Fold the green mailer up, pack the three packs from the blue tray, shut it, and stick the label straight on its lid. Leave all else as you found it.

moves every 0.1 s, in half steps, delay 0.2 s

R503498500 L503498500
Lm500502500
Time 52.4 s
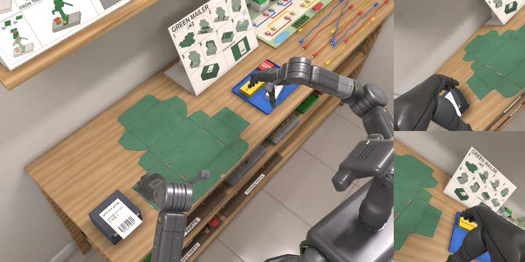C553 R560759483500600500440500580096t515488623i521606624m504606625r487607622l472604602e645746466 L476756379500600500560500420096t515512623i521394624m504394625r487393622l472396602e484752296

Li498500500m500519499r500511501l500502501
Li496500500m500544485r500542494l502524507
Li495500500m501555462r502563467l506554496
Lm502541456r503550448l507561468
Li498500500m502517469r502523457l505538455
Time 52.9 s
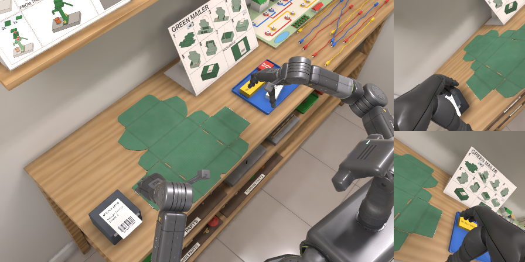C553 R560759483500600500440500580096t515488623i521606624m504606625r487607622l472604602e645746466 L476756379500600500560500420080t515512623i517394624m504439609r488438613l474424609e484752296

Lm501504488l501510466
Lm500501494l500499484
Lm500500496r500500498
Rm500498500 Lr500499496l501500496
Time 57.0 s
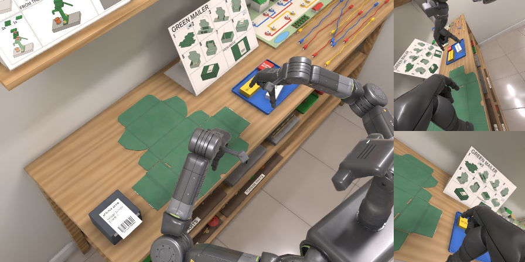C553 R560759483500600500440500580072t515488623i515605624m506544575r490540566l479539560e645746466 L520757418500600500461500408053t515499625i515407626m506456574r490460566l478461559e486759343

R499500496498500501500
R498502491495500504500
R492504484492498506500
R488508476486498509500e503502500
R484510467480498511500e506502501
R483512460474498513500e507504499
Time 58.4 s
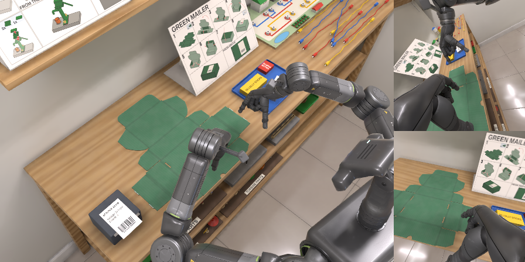C553 R549764457476582448436527572072t515488623i515606624m506544575r490540566l479539560e649750466 L520758418500600500461500408053t515499625i515407626m506456574r490460566l478461559e486759343

R486464416415514515500e517518499
R488454422408516510500e519520498
R491444432404518506500e517518496
R493436447396520499500e519518495
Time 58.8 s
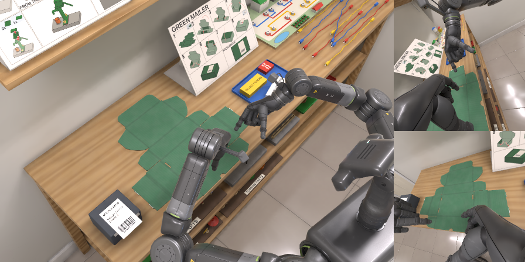C553 R544756437462534414437558551072t515488623i515606624m506544575r490540566l479539560e653753466 L520757418500600500461500408053t515499625i515407626m506456574r490460566l478461559e486759343

R494430464391522496500e522520495
R495430484386524490500e522520495
R495436507382524485500e522522495
R491440528378522480500e519518495
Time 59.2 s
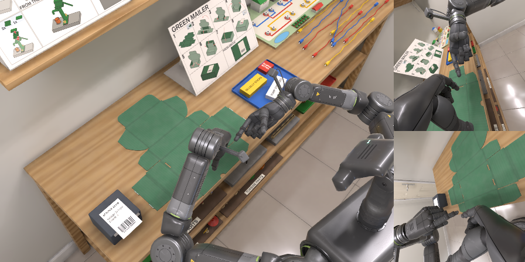C553 R542740430449473419444582508072t515488623i515606624m506544575r490540566l479539560e657756465 L520758418500600500461500408053t515499625i515407626m506456574r490460566l478461559e486759343

R488446548377524479500e519516495
R485444571378526480500e515510496
R483446594380530482500e512506498
R484448613383534486500e506498501
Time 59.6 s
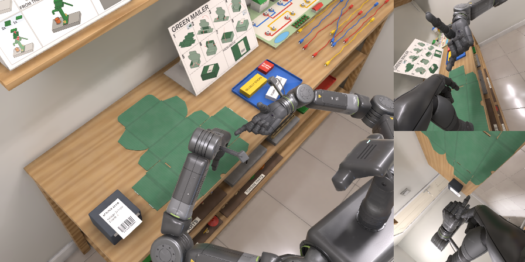C553 R539729438434435463451575456072t515488623i515606624m506544575r490540566l479539560e661759464 L520757418500600500461500408053t515499625i515407626m506456574r490460566l478461559e486759343

R487454627387538488500e501492502
R493468632389538487500
R501488622392536484500
R509510609394534483500e497486503
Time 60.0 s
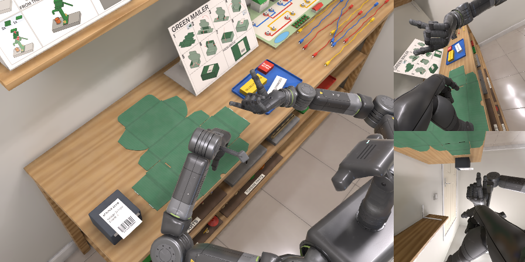C553 R536720467427444539440525424072t515488623i515606624m506544575r490540566l479539560e662757464 L520757418500600500461500408053t515499625i515407626m506456574r490460566l478461559e486759343

R513530592396534479500e495486504
R518548570399530477500e494488502
R524558545403526476500e497486503
R528564521406522473500e497486503
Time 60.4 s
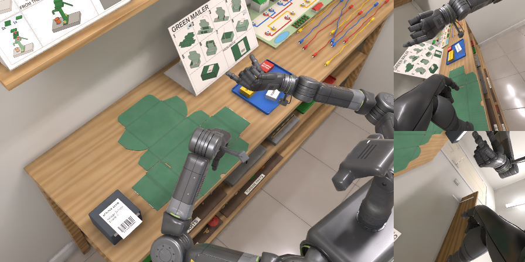C553 R538726486435490575426487434072t515488623i515606624m506544575r490540566l479539560e661754465 L520758418500600500461500408053t515499625i515407626m506456574r490460566l478461559e486759343

R531568500412520471500
R535564482418516469500
R538562467422514468500
R542552456429512467500
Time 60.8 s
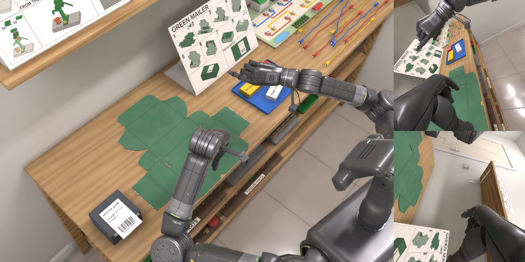C553 R543741490449548572414468460072t515488623i515606624m506544575r490540566l479539560e661751465 L520758418500600500461500408053t515499625i515407626m506456574r490460566l478461559e486759343

R545544448437508466500
R546534445444506469500
R546528442449504469500
R544520443455502470500
